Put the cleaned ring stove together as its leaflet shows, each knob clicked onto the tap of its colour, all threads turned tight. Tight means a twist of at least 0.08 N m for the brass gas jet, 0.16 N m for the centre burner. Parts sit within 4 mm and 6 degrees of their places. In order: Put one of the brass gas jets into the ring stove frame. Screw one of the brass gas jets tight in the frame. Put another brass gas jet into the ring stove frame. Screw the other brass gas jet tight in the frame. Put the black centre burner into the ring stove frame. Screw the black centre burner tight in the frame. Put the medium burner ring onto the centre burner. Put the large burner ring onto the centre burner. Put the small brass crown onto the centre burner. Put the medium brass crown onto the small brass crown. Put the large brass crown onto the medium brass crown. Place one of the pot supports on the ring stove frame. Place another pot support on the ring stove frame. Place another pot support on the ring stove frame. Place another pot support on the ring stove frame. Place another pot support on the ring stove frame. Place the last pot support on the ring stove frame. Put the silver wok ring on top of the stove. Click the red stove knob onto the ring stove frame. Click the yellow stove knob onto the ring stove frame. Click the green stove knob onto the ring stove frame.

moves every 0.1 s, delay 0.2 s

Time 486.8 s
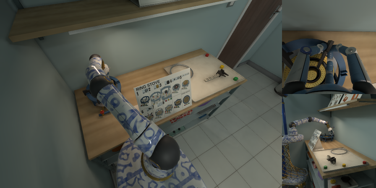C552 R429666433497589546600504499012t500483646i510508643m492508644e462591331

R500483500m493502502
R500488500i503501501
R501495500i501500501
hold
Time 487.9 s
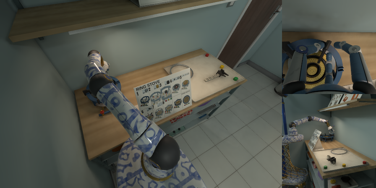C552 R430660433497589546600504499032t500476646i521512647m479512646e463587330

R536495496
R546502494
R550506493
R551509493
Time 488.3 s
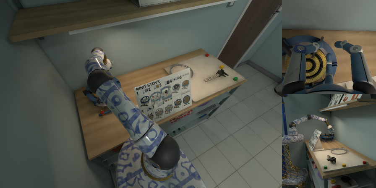C552 R441656432496588546600505499037t500473646i523513647m478513646e466576328

R551510493
R548509494
R543508495
R536507496
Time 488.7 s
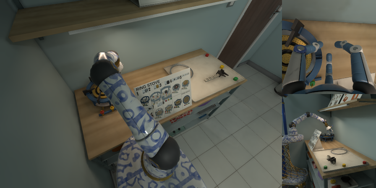C552 R462659429496588547600505499037t500473646i523513647m477513646e474567328

R529506496
R522504497
R516503498
R508501499
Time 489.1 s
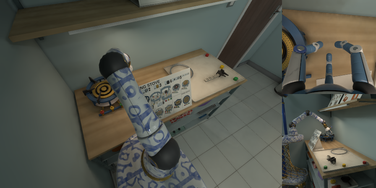C552 R476662428497588547600504499037t500473646i523513647m477513646e481563330

R503501499
hold
R500500500
hold
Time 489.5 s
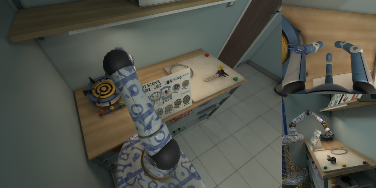C552 R479663428497588546600504499037t500473646i523513647m477513646e483562331

hold
hold
B500497500
B500490500
B499483500
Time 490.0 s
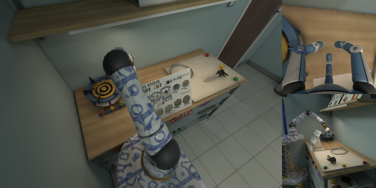C552 R479663428497589546600504499037t500473646i523513647m477513646e483562331

B498476500
B498469500
B498463500
B498458499
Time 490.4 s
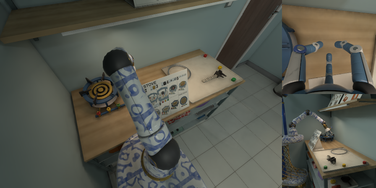C552 R479663428497589546600504499037t500473646i523513647m477513646e483562331

B498452500
B498447500
B497444500
B497441499
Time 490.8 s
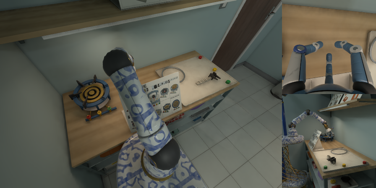C552 R479663428497589546600504499037t500473646i523513647m477513646e482562331

B497438500
B497437500
B496436500
B496438499
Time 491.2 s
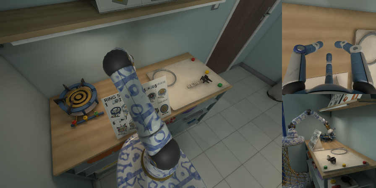C552 R479663428497589546600504499037t500473646i523513647m477513646e483562331

B497440499
B497442500
B497444500
B497449500
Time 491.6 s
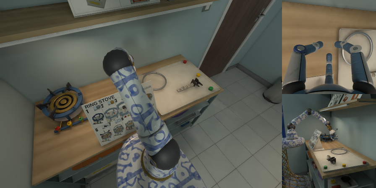C552 R479663428497589546600504499037t500473646i523513647m477513646e483562331

B498453499
B498459500
B498464500
B498470500
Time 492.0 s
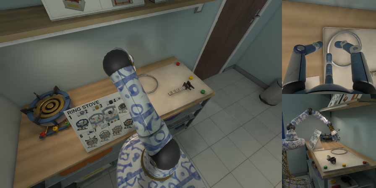C552 R479663427497589546600504499037t500473646i523513647m477513646e482562331

B499477500
B500485500
B500492500
hold
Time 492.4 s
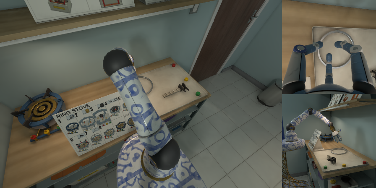C552 R479663428497589546600504499037t500473646i523513647m477513646e482562331

hold
hold
hold
R513500498499498500500
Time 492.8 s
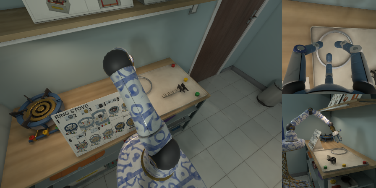C552 R479663428497589546600504499037t500473646i523513647m477513646e483562331

R526501497498497499500
R540501496497496498500
R545502495496494498500
R551502494496493498500
